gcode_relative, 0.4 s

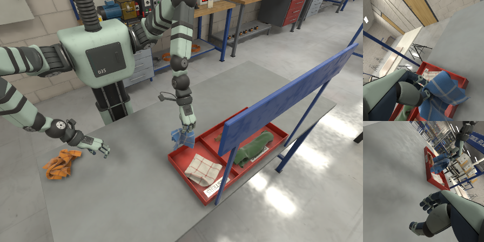R 339 -192 101, 0 -1 -100, 53 85 -1, 40, tips 12 13 104, 17 66 106, 4 65 105, -10 66 102. L 499 148 178, -8 0 -100, -97 23 8, 0, tips 14 -37 103, 25 -45 105, 4 -44 106, -11 -39 102. Base. Camera 922 -155 770, -58 39 -72, 57 82 -1

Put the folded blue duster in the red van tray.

T1 G91 G1 X0.0 Y0.0 Z0.0 A0.0 B0.0 C0.0 S40.2
T2 G91 G1 X19.1 Y7.5 Z-4.2 A0.4 B1.1 C9.7 S0.0
